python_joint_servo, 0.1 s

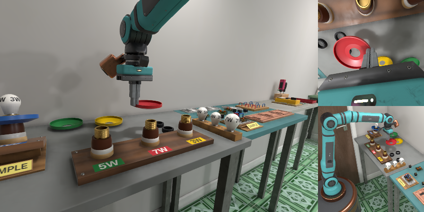R joints -3 8 100 0 72 -5, 726 39 873, 0 0 -100, -14 99 0, 1. Camera 226 237 978, 84 -50 -21, -50 -87 5
arm.servo_j([-0.058, 0.138, 1.740, 0.002, 1.260, -0.080])
arm.gripper.move(0.001)

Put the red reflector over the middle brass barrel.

arm.servo_j([-0.090, 0.072, 1.800, 0.002, 1.268, 0.152])
arm.gripper.move(0.000)
